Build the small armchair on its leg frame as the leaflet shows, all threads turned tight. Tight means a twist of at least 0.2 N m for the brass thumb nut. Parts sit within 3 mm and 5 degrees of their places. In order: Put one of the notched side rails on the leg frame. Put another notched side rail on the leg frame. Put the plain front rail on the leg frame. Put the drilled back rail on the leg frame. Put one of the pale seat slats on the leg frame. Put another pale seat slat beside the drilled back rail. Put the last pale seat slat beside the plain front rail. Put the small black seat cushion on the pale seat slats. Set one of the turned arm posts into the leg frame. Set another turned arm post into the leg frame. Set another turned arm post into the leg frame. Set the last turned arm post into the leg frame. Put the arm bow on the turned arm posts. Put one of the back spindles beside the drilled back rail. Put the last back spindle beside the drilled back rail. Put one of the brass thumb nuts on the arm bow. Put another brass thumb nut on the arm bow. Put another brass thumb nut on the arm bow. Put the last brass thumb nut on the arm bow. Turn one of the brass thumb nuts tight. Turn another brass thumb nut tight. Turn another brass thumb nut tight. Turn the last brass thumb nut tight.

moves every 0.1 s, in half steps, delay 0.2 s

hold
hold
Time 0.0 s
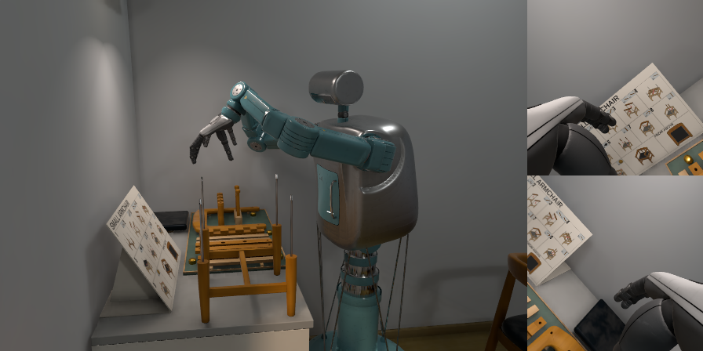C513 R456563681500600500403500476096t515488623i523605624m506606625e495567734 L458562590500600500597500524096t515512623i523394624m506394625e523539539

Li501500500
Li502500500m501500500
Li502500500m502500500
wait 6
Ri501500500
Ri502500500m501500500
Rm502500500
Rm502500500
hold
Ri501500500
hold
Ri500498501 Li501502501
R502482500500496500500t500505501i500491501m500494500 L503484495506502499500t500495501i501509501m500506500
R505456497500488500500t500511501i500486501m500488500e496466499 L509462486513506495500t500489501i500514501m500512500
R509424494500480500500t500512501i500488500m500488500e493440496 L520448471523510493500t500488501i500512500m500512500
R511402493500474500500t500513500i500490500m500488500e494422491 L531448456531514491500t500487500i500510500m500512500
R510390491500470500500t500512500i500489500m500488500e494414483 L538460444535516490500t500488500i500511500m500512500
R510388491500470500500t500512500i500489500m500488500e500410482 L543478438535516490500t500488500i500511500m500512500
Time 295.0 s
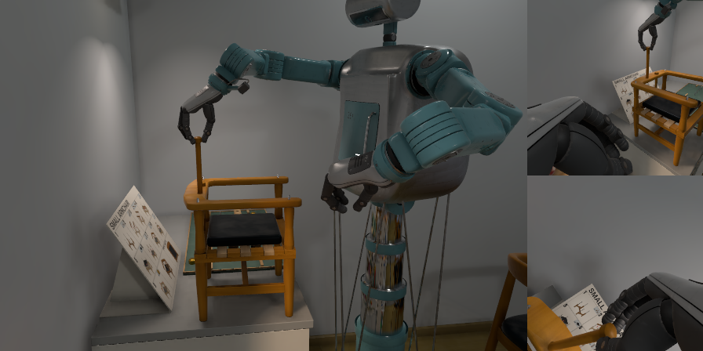C513 R456538531495598518403499475014t515531624i524560625m507560625e504490599 L536553429512580559596506472008t515465624i524442625m506441625e598520444

hold
R500508500
R500518500i499493498
R500528502
R500532500e497528497
R502540500e497534497
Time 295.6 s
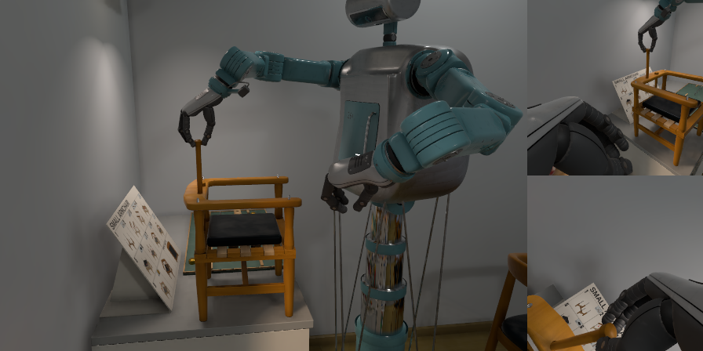C513 R456540531495598518403499475014t515531624i524560626m507560625e504491599 L536553429512580559596506472008t515465624i524442625m506441625e598520444

R502546500
R500550500
R500546500
R500548500
R500548500
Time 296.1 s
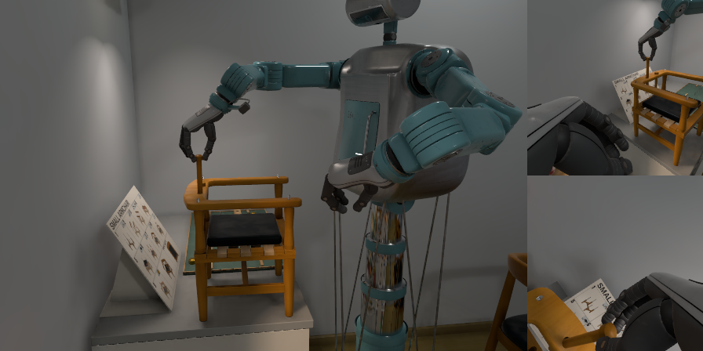C513 R456551531495598518403499475014t516531624i524560626m507560625e503499599 L536553429512580559596506472008t515465624i524442625m506441625e598519445

R500548500e503538493
R500546500e503538495
R500546500
R500540500500500500500
R502526500
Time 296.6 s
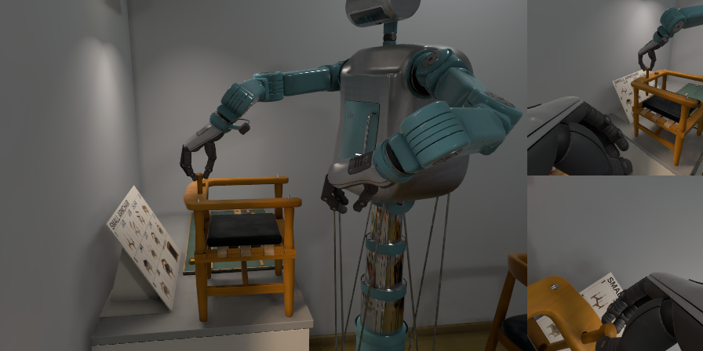C513 R456563531495598518403500475014t516531624i524560626m507560625e504507599 L536553429512580559596506472008t515465624i524442625m506441625e598520444

hold
hold
hold
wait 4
R502502500498500499500
R500504502
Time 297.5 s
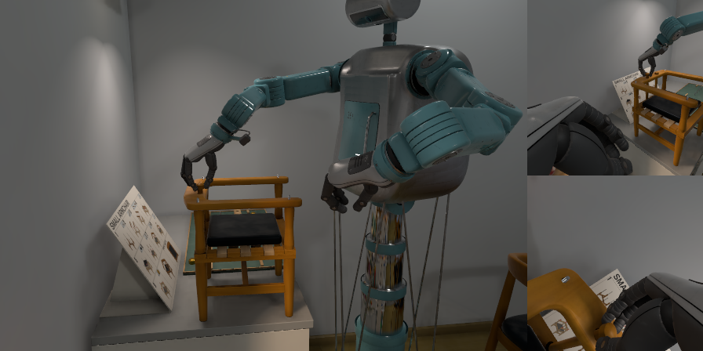C513 R456569531495598518403500475014t516531624i524560626m507560625e505510598 L536553429512580559596506472008t515465624i524442625m506441625e598520444

R500506502498502499500
R500508500
R500512500
R502516500
hold
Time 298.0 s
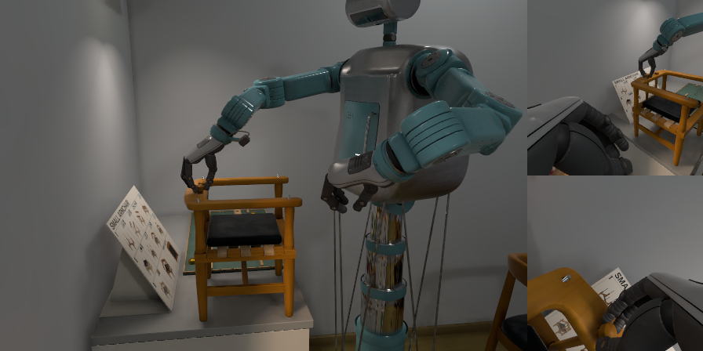C513 R456570531496599516403500476014t516531624i524560626m507560625e505511599 L536553429512580559596506472008t515465624i524442625m506441625e598520444

hold
hold
R500500498500500500500
hold
R498502500
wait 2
R500500500
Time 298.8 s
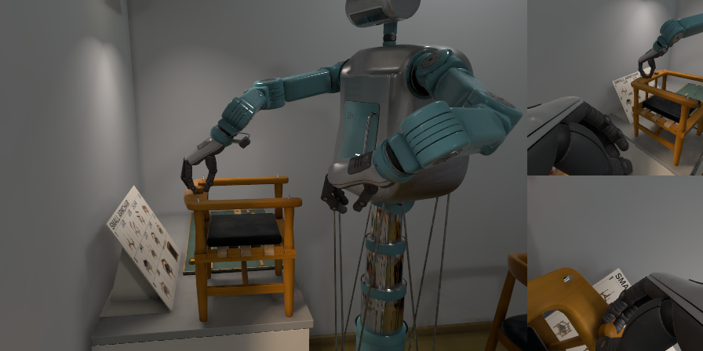C513 R456571531495599516403499476014t516531624i524560626m507560625e505512599 L536553429512580559596506472008t515465624i524442625m506441625e598520444

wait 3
Rt501511497i499495498m499496498
Rt500504499i500498499m500499499
Rt500499500i500501500m500501500
Ri500501500
Rt500498500i500502500m500502500
Rt500498500i500503500m500502500
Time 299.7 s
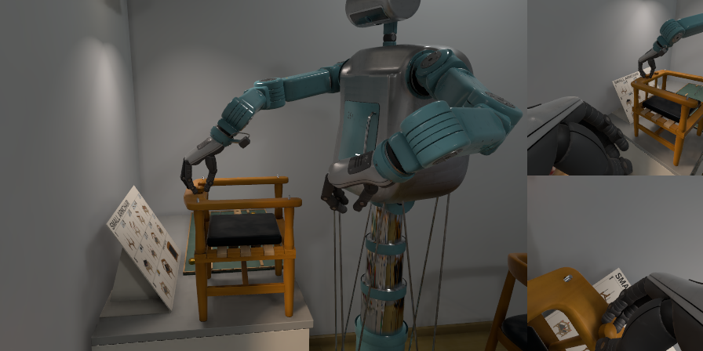C513 R456571531495599516403499476017t515529624i525561626m506561625e505512599 L536553429512580559596506472008t515465624i524442625m506441625e598520444

Rt500494500i500508500m500507500
Rt500495500i499508500
Rt500498500
Ri500501500
hold
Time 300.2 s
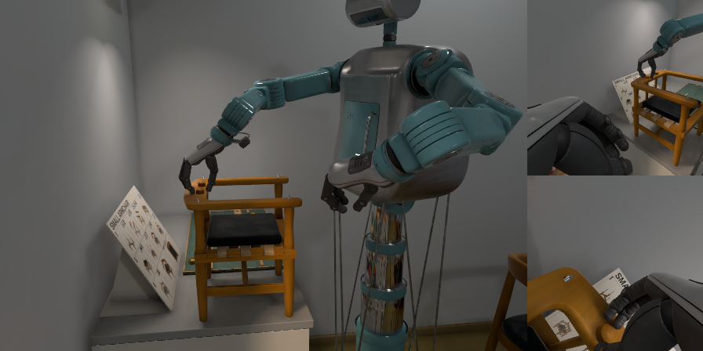C513 R456571531495599516403499476030t515524624i524569625m506568625e505512599 L536553429512580559596506472008t515465624i524442625m506441625e598520444

Ri500499500
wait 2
R500496500
R500480502
R504462507500502498500t500497500i500503500m500503500
R511452528500508500500
R520456557500516500500
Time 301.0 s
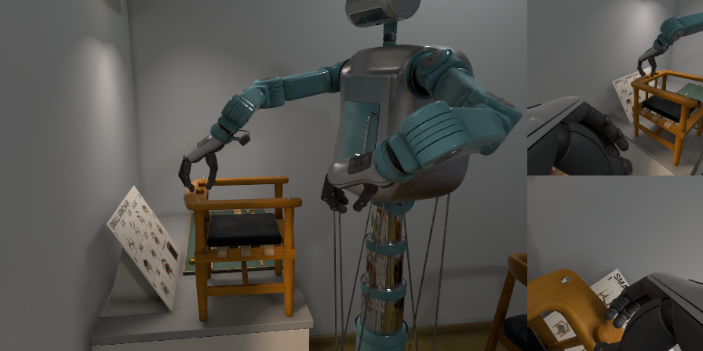C513 R456568531495599516403499476030t515525624i524569625m506569625e504511599 L536553429512580559596506472008t515465624i524442625m506441625e598520444

R528472584498522500500
R535490603498526500500e474496588
R538500610499528502500e480500589
R538500610499530502500e487502585
R538502610500530500500e494504586
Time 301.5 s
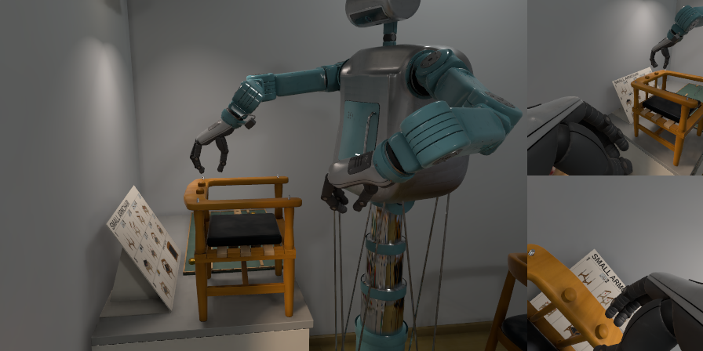C513 R463561550497599515400498493035t515522624i524572625m507572625e498507615 L536553429512580559596507472008t515465624i524442625m506441625e598520444

R538502610500530498500e499506582
R539502612500530500500e503502583
R539502612498532500500e505480583
R538508610498532500500e508462578
R538516610500532500500e514470575
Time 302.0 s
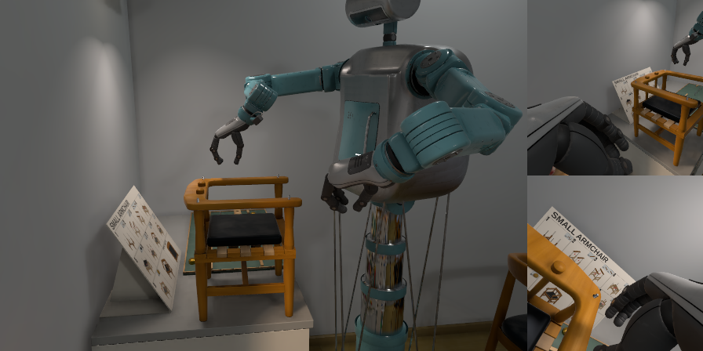C513 R473561578499599513402496519035t515522624i524572625m507572625e497508638 L536553429512580559596507472008t515465624i524442625m506441625e598520444

R536526609500532500500e520492575
R535538605498534500500
R533552597498534500500
R532564591499534502500
R530576581499532502500
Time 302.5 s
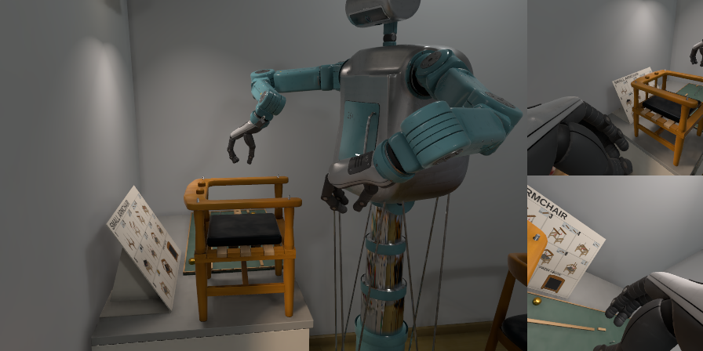C513 R483567606501599511412496547035t515522624i524572625m507572625e501504658 L536553429512580559596507472008t515465624i524442625m506441625e598520444

R528584574498530500500
R524590566498530500500e525536527
R521596561499530502500e521534518
R520598557499530502500
R520598557499528502500
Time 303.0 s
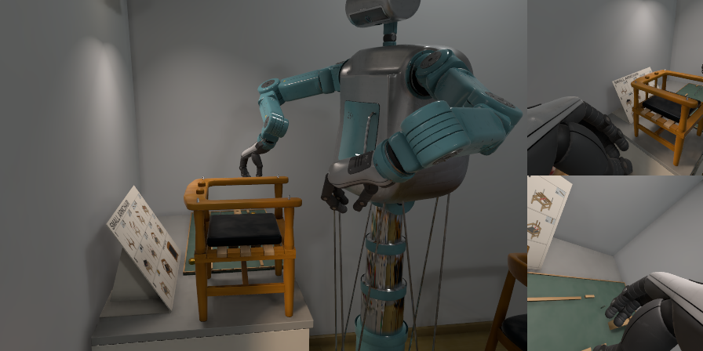C513 R490588626502600508429496570035t515522624i524572625m507572625e509514671 L536553429512580559596506472008t515465624i524442625m506441625e598520444

R520598557499528502500
R519594555499528502500
R517580547499524502500e513528503
R513560536498518500500
R507532519
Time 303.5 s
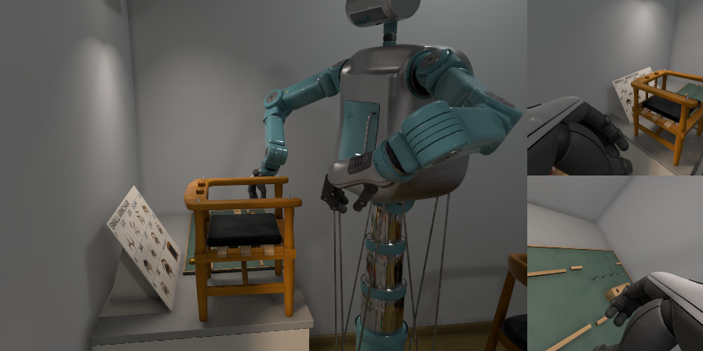C513 R495614641503600506449496586035t515522624i524572625m507572625e515525674 L536553429512580559596506472008t515465624i524442625m506441625e598520444

hold
R500500500
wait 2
B499497502
B497487506
B493473513
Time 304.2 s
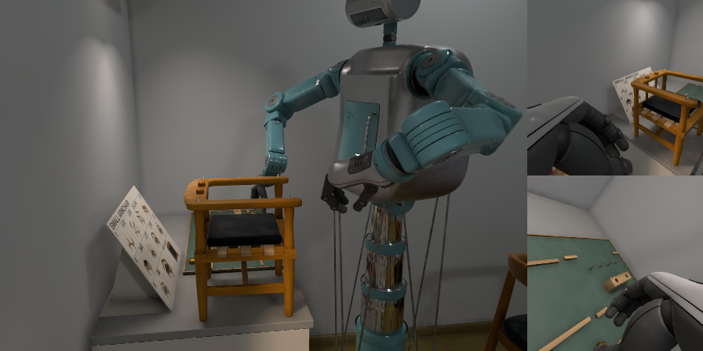C513 R496620644503600505454497589035t515522624i524572625m507572625e516528674 L536553429512580559596506472008t515465624i524442625m506441625e598520444

B490459520
B488449524
B487443527
B487442528
B487445527
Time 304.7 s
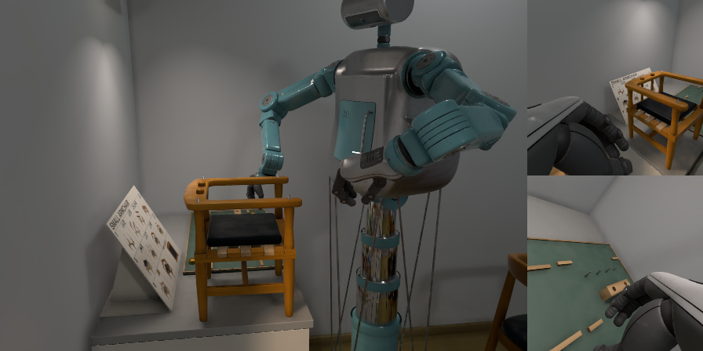C513 R491620655503600506449496586035t515522624i524572625m507572625e509528686 L543553443508580560597507478008t515465624i524442625m506441625e604520462

B488451524
B491460520
B494473514
B497487506
hold
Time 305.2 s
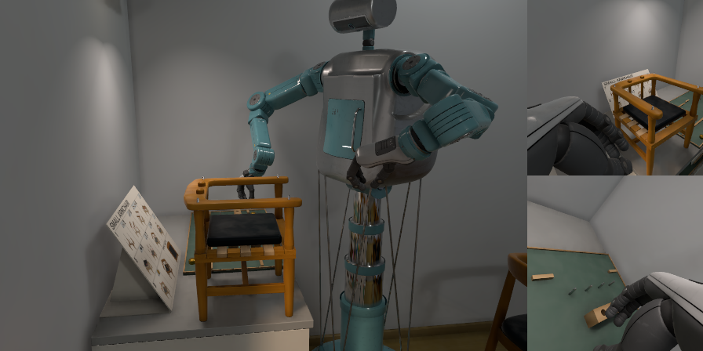C513 R481620674502600506441497581035t515522624i524572625m507572625e496528707 L554553468503580560599507487008t515465624i524442625m506441625e613520492

hold
hold
hold
hold
hold
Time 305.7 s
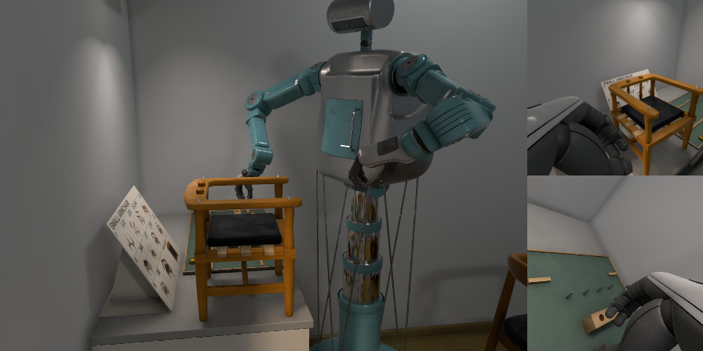C513 R480620676502600506440496580035t515522624i524572625m507572625e495528709 L555554470502580561599506488008t515465624i524442625m506441625e613520495

hold
hold
Re518518514
Re533534525
Re537538528
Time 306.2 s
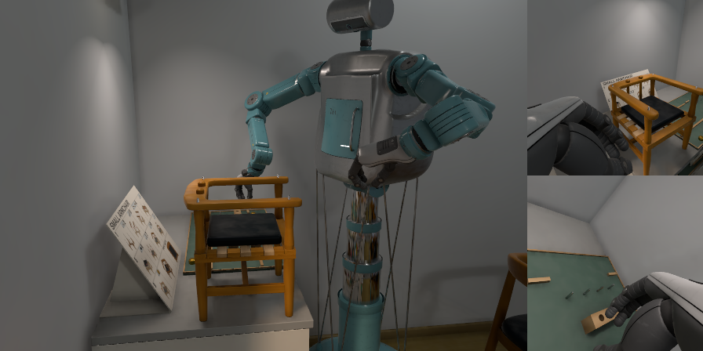C513 R480620676502600506440497580035t515522624i524572625m507572625e495528709 L554553470502580561599506488008t515465624i524442625m506441625e613520495

Re539538524
Re540538519
Re541538517
Re540538513
Re544538510
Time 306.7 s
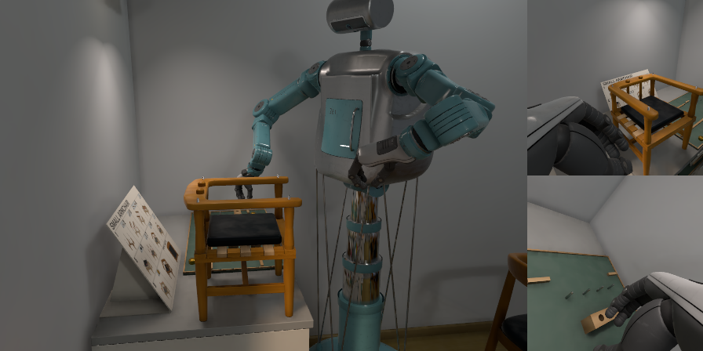C513 R480620676502600506440497580035t515522624i524572625m507572625e504537715 L554553470502580561599506488008t515465624i524442625m506441625e613520495

R500500498e545540508
Re548540505
Re551542500
Re553542498
Re556544493
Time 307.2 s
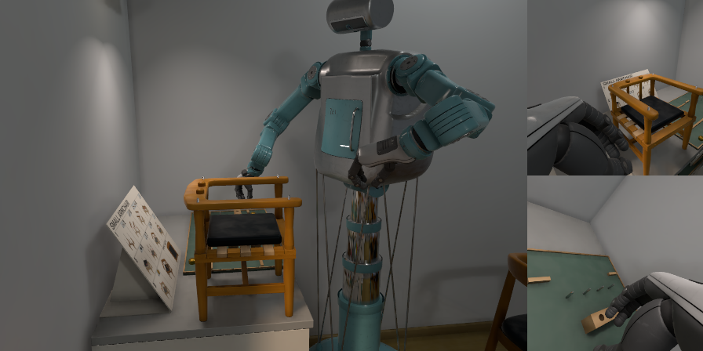C513 R480620676502600506440497580035t515522624i524572625m507572625e515547717 L554553470502580561599506488008t515465624i524442625m506441625e613520495

Re558544486
Re561544481
Re564544475
Re564542468
Re565540460
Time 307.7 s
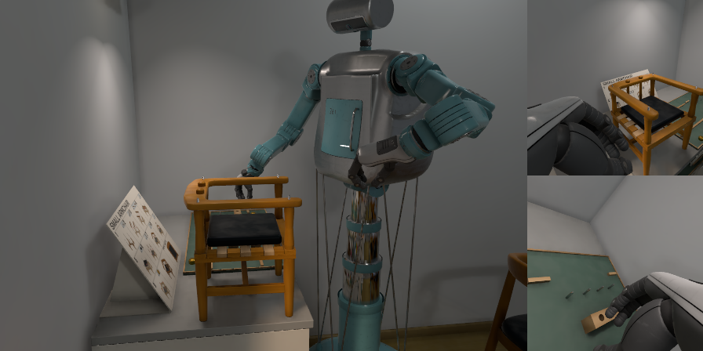C513 R480620676502600506440497580035t515522624i524572625m507572625e530559715 L554553470502580560599506488008t515465624i524442625m506441625e613520495

Re565538452
R500500500e565536446
Re561532438
Re558528433
R500500500e541518447
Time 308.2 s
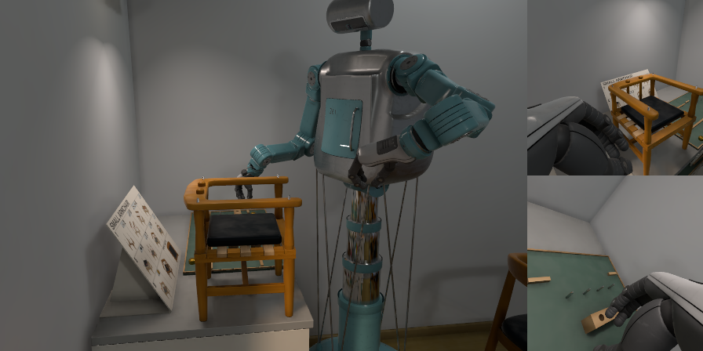C513 R480620676502600506440497580035t515522624i524572625m507572625e547569704 L554553470502580560599506488008t515465624i524442625m506441625e613520495

Re519508475
hold
hold
R504500528500506500500
R508500560498514500500
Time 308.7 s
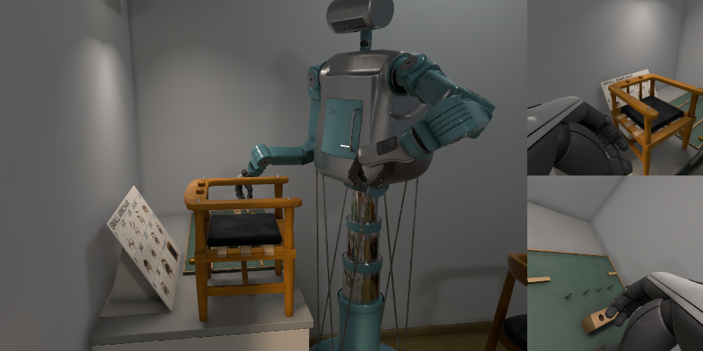C513 R480620676502600506440497580035t515522624i524572625m507572625e556573694 L554553470502580560599506488008t515465624i524442625m506441625e613520495

R512502587499522502500
R514502604499526502500
R516510611499528502500
R516520611497530503500e521484536
R517534605497532503500e513488528
